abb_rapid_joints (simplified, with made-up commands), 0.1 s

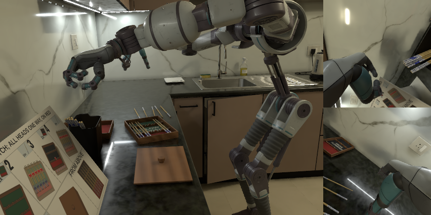R joints 74 65 -40 121 -124 82 -135, 676 -332 1066, 0 0 -100, 100 0 0, 119, tips 21 -14 152, 30 130 154, 6 130 154. L joints 131 53 -118 89 30 -57 42, 931 482 1117, 31 67 -68, -95 19 -24, 2, tips 25 -42 133, 27 -75 135, 9 -54 93. Torso joints 469. Base. Camera 814 1361 1284, -16 -95 -28, -98 18 -4
T_ROB_R: MoveAbsJ [73.9,65.3,-39.7,120.9,-124.0,82.5,-135.5], v10, fine, tool0;
T_ROB_R: g_MoveTo 119.0;
T_ROB_R: Set_thumb [21.3,-13.6,151.9];
T_ROB_R: Set_index [29.9,129.7,153.6];
T_ROB_R: Set_middle [5.7,130.4,154.5];
T_ROB_L: MoveAbsJ [131.3,52.7,-117.7,89.0,30.0,-57.1,42.2], v10, fine, tool0;
T_ROB_L: g_MoveTo 1.8;
T_ROB_L: Set_thumb [24.6,-42.2,132.7];
T_ROB_L: Set_index [26.6,-74.9,135.2];
T_ROB_L: Set_middle [9.0,-54.1,92.6];
Set_torso [469.5];
Set_base [0.0,0.0,0.0];

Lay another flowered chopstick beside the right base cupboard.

T_ROB_R: MoveAbsJ [73.7,65.3,-39.8,120.6,-123.9,82.2,-135.7], v20, fine, tool0;
T_ROB_R: Set_index [30.0,129.5,153.6];
T_ROB_R: Set_middle [5.7,130.2,154.5];
T_ROB_L: MoveAbsJ [130.1,49.0,-117.8,86.6,33.4,-60.6,42.1], v150, fine, tool0;
T_ROB_L: g_MoveTo 1.5;
T_ROB_L: Set_thumb [24.6,-42.3,132.7];
T_ROB_L: Set_index [26.7,-74.2,135.1];
T_ROB_L: Set_middle [9.0,-54.2,92.2];
Set_base [-0.1,0.1,0.0];
